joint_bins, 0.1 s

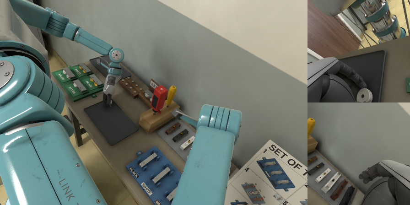R joints 118 101 -114 124 69 -58 29, 405 -441 263, 0 0 -100, 100 0 0, 96, tips 15 -12 123, 21 106 124, 4 106 125. L joints 61 18 -85 69 99 -72 -94, 395 49 23, 0 0 -100, 70 71 0, 25, tips 15 -25 125, 24 -64 126, 6 -66 126. Torso joints 338. Base. Camera 42 -502 706, 56 44 -71, 73 -66 17

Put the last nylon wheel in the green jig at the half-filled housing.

128 128 128 128 128 128 128 255 128 128 128 128 128 128 128 128 128 129 138 128 145 127 135 143 27 128 129 128 128 128 128 128 128 128 128 128 128 128
